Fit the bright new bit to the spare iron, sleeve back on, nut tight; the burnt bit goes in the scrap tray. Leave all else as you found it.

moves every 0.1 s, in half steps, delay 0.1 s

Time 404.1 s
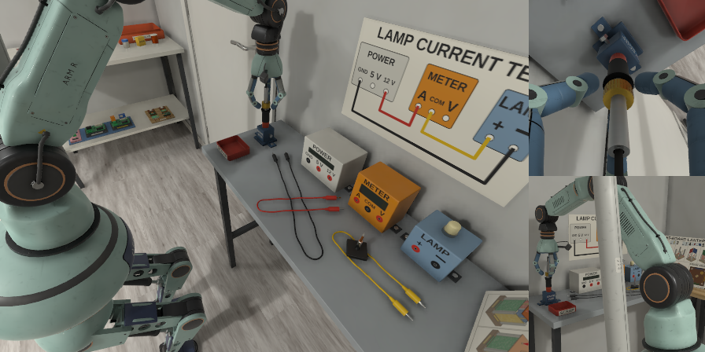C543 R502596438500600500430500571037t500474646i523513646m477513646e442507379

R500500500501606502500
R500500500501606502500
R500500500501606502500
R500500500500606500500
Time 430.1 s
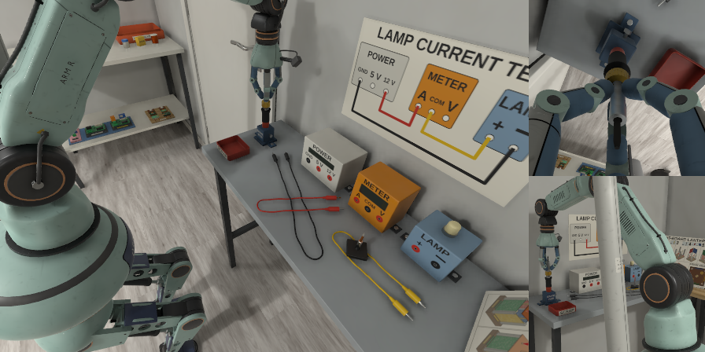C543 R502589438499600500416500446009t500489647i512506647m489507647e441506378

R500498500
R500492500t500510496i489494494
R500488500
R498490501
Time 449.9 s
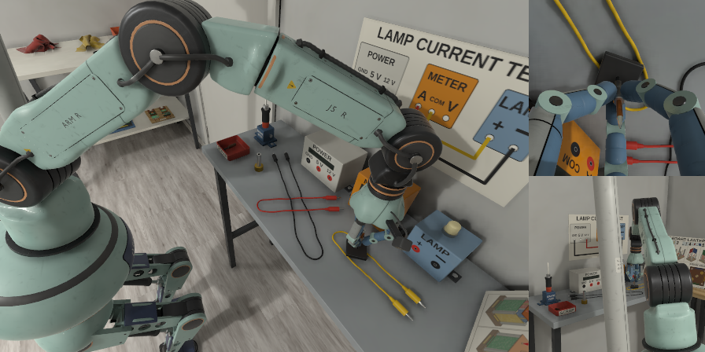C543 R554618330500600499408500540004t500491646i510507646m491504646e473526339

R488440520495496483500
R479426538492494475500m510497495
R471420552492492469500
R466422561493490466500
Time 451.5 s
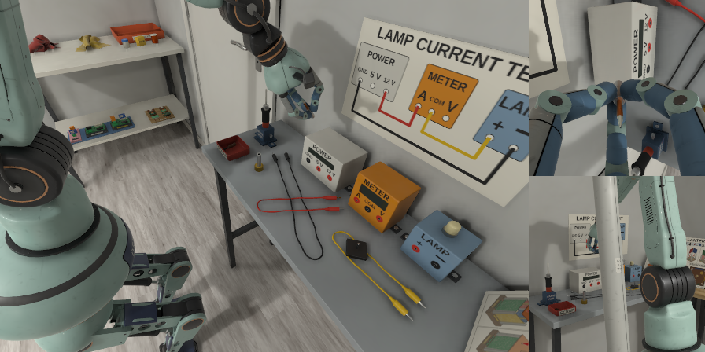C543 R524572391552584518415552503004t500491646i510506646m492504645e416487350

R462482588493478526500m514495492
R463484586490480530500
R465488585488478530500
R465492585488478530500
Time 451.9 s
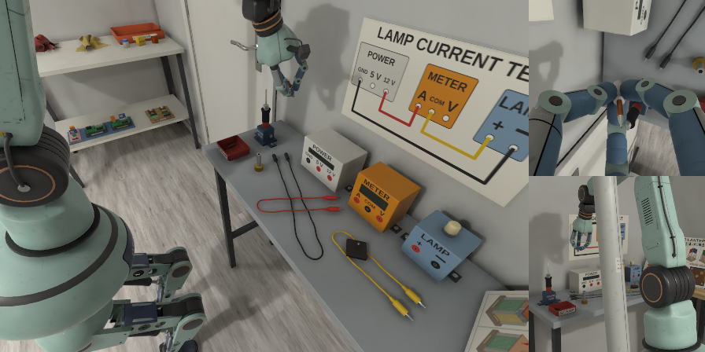C543 R515568409531593518407534486004t500491646i510506646m492504645e422489355

R463496586486480529500
R463504587483482528500
R463510587482482526500
R467518580483482522500
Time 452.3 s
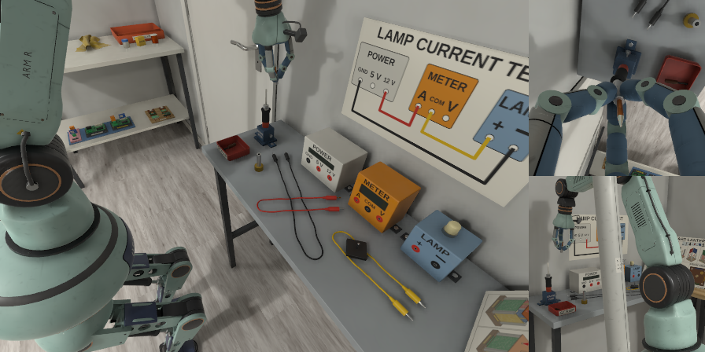C543 R508568426512599510405514472004t500491646i510506646m492504645e431494364

R472526565484486519500
R481532544488492513500t500509495i486489490m512497494
R493532520494496507500t500507496i489491492m509498496
R499522503
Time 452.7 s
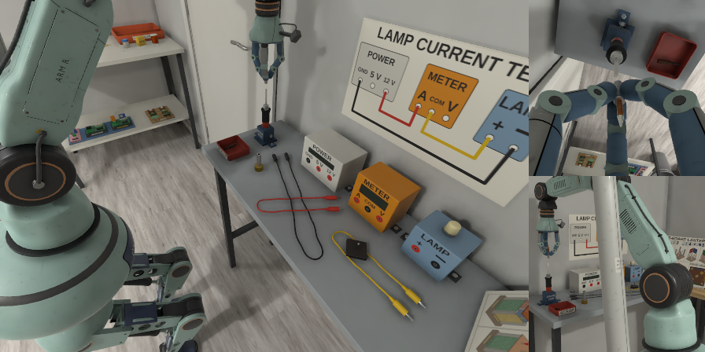C543 R502574438499600500407499463004t500491646i510506646m492505645e439504377

hold
hold
R500500500
hold
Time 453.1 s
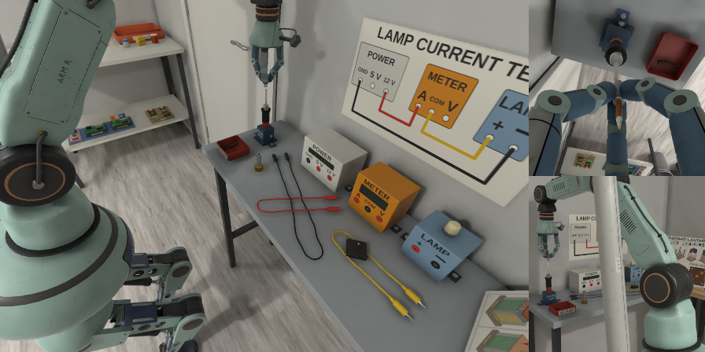C543 R502576438499600500407499462004t500491646i510506646m492505646e440505377

hold
R501506502
R503512503
R503514503
R501512502
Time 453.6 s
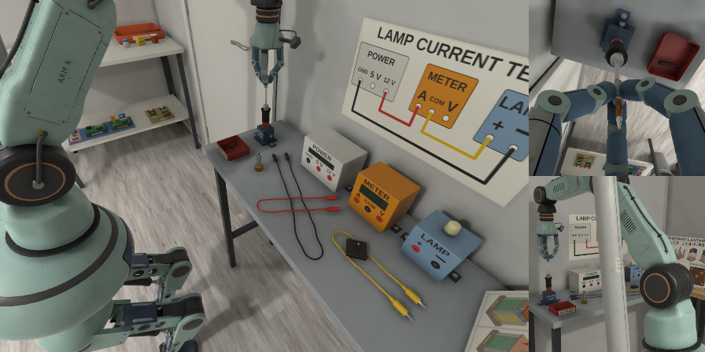C543 R502578438499600500407499462004t500491646i510505646m492505646e440505378

R500508500
hold
hold
hold
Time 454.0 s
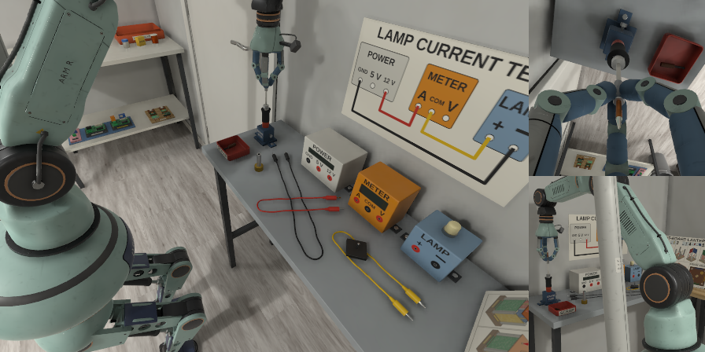C543 R502579438499600500407499462004t500491646i510505646m492505646e440505378

R500512500
R500524500
R500526500
R500520500
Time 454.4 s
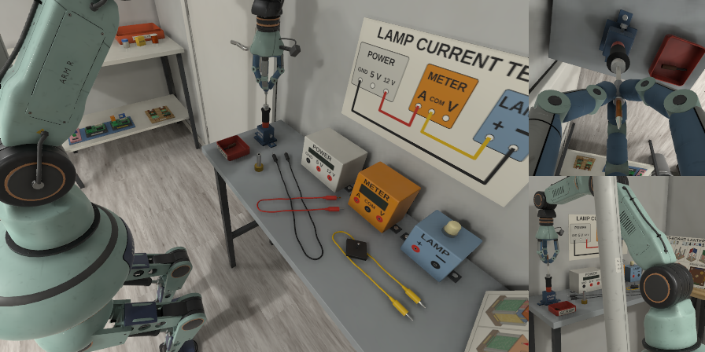C543 R502583438499600500407499462004t500491646i510505646m492505646e441506378

R500512500
R500504500t501508496i488492492m509497495
hold
hold
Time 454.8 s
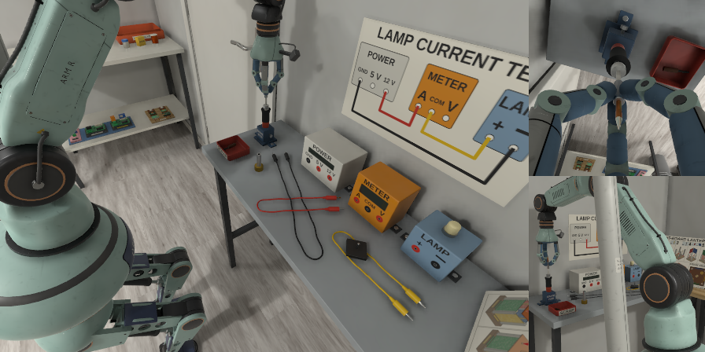C543 R502585438499600500407499462004t500491646i510505646m492505646e441506378

Rt500504499i494496497m505498498
Rt500499500i500499500m501500500
Rt500498500i502501500m498501500
Rt500496500i504502500m497502500
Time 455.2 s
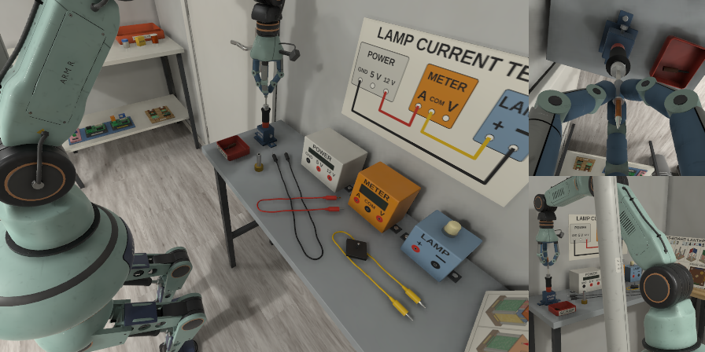C543 R502585438499600500407499462007t500489646i512506646m491505646e441506378

Rt500490500i508505500m491505500
Rt500490500i508505500m491505500
Rt500493500i504503500
hold
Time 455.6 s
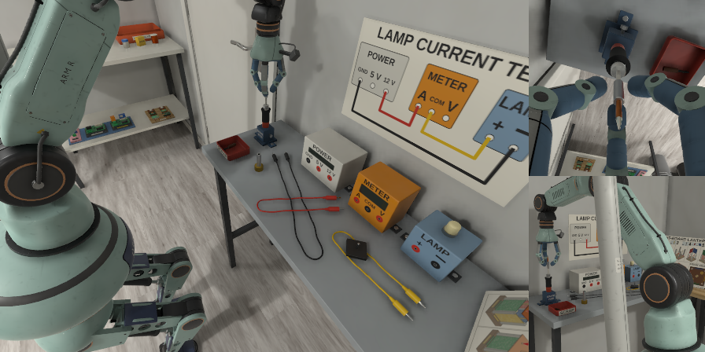C543 R502585438499600500407499462024t500480646i518510646m484509646e441506378

R500488500
R500468500
R500448500
R499438498
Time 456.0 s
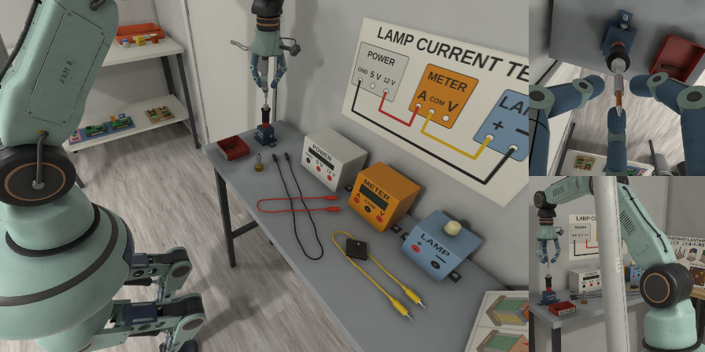C543 R502580438499600500407499462027t500479646i518511646m481511646e441505378

R498444484505502496500
R493464455513506489500
R487488430519508482500
R485514418520510479500
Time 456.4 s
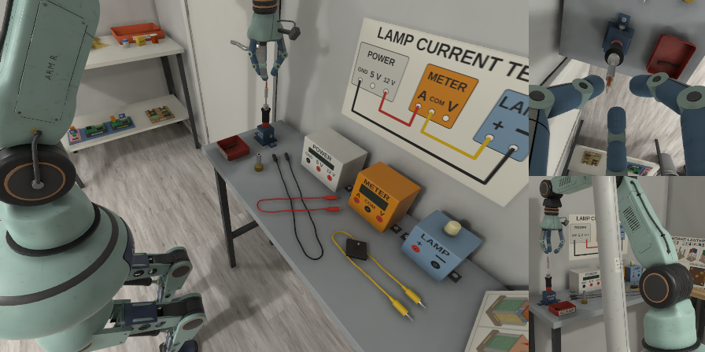C543 R502570432505600506407507465027t500479646i518511646m481511646e436500372

R486534420521512477500
R488546425518512476500
R489556429512512482500
R490566435502512495500
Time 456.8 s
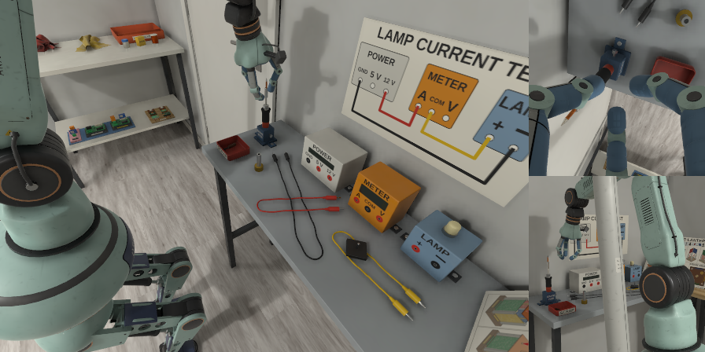C543 R499578415523595519407527476027t500479646i518511646m481511646e420489355

R493572445490510508500
R496574452484508519500
R497578460482508524500
R500582468482508526500
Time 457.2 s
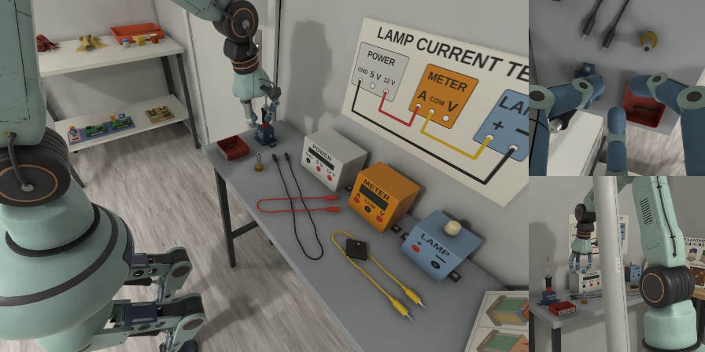C543 R498593403516598512404518481027t500479646i518511646m481511646e421489355

R499576477484506524500
R500562485486502518500
R500538494492502512500
R499518498
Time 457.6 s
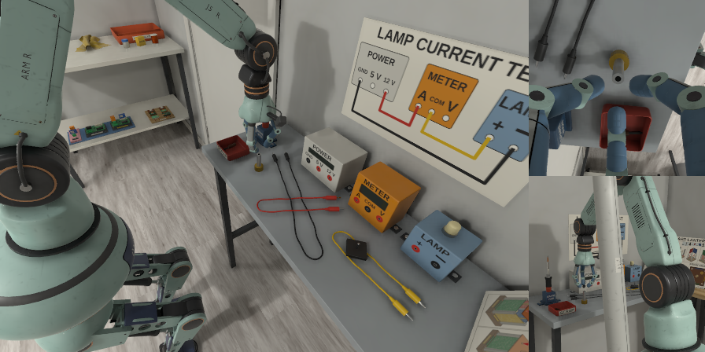C543 R497609398500600500401500484027t500479646i518511646m481511646e435496362

hold
hold
hold
R501526502
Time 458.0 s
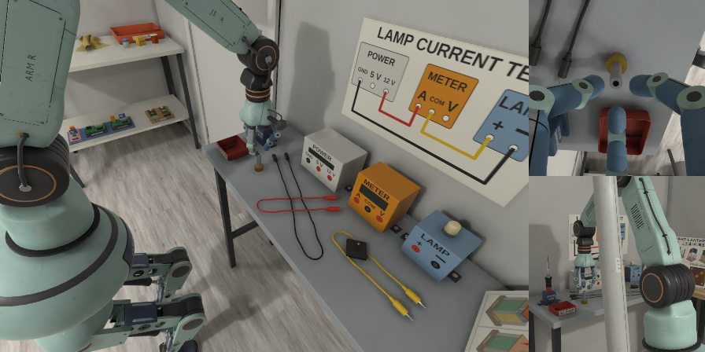C543 R497610398500600500401500484027t500479646i518511646m481511646e435496362

R501550502
R501560502500498500500
R501554502
R500532500500500500500
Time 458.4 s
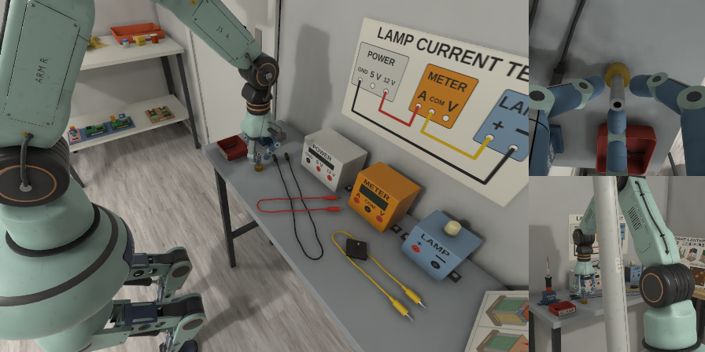C543 R497621399499600500401499483027t500479646i518511646m481511646e441500365

hold
hold
hold
R500500500t500505500i497498500m503498500
hold
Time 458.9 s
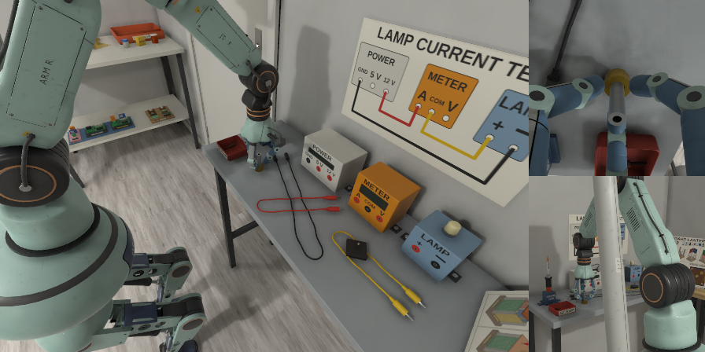C543 R497622398499600500401499483027t500479646i518511646m481511646e441501366

Rt500505500
Rt500505500i497498500m503498500
Rt500505500i497498500m503498500
Rt500505500i497498500m503498500
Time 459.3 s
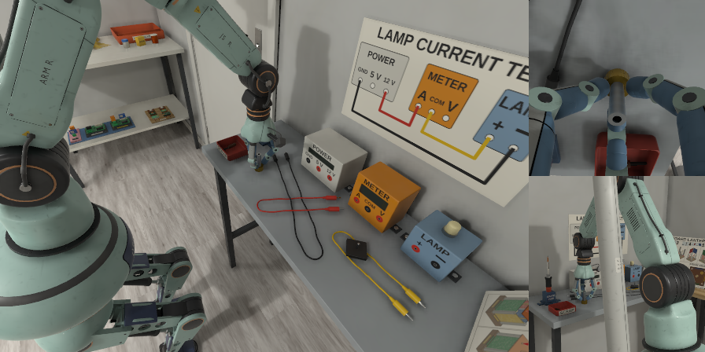C543 R497622398499600500401499483018t500485647i515509646m484509646e441501366

Rt500505500i496498500m504498500
Rt500501500i496498500
Rt500499500i501500500m504498500
Rt500502499i499499499m501500500
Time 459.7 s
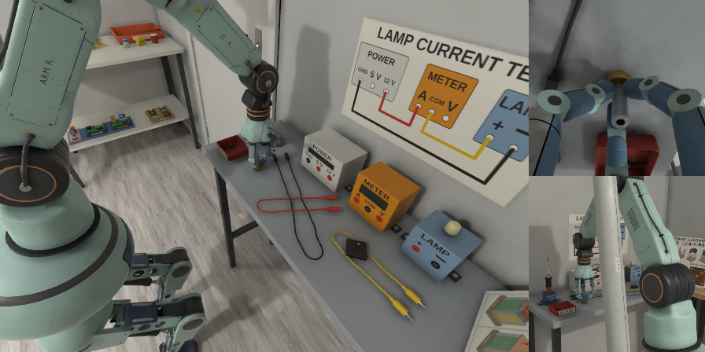C543 R497622398499600500401499483011t500489647i512507647m488507647e441501366

Rt500509496i492495495m508496496
Rt500514493i483491491m514492491
R500492500t500512494i484491491
R500478500t500510495
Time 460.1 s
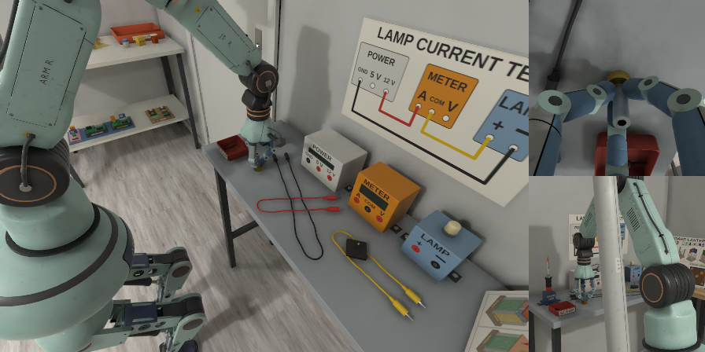C543 R497622398499600500401499483007t500491646i512507646m489506646e441500366

R501458502502500495500m513494492
R500442504508498488500
R497428510512498480500m513495493
R498416516515496477500i484491490m514495492
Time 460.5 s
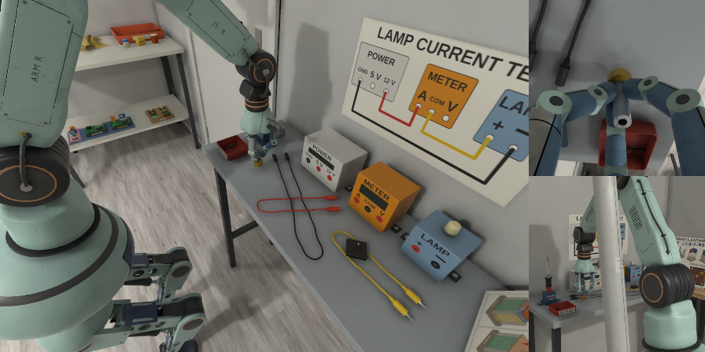C543 R497612399506600504402506483007t500491646i512507646m489505645e432494361

R500408522518494474500t500512494i482490489m516494491
R501408525519494473500t500513492i480489487m518493489
R502412532518494476500t500514492i479489487m519492489
R503414540515492479500i479489486
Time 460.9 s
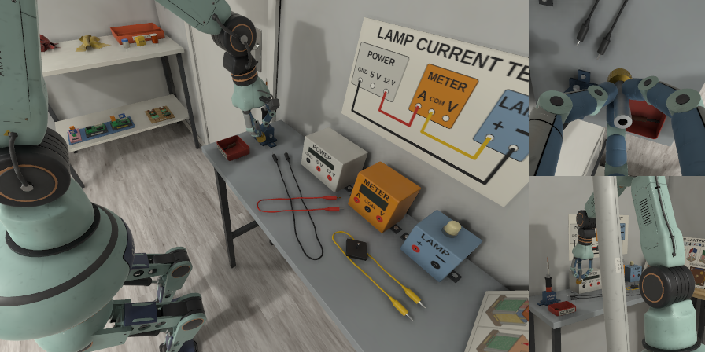C543 R498593405524595517406527481006t500492646i512507646m490505645e418487353

R506416547507492491500m519493489
R508420553495490509500
R510426558487490520500
R511430562484490526500
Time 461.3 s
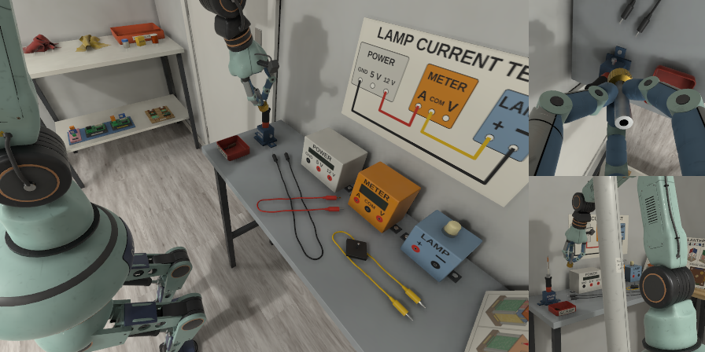C543 R499577414527594521408532477006t500493645i512507646m490505645e416487352

R512438568482490524500
R512446575479490523500
R511468573480490521500
R510492565481492518500
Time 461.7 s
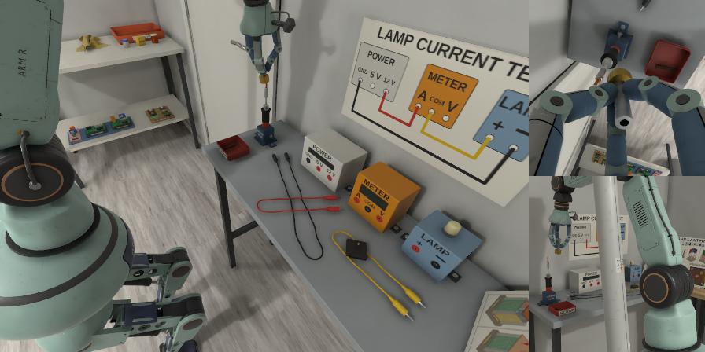C543 R501562430507600507406509466006t500493645i512507646m490505645e433498370

R507512545487494511500t500512493i479489487m520494488
R504520520
R499514503
R499506498
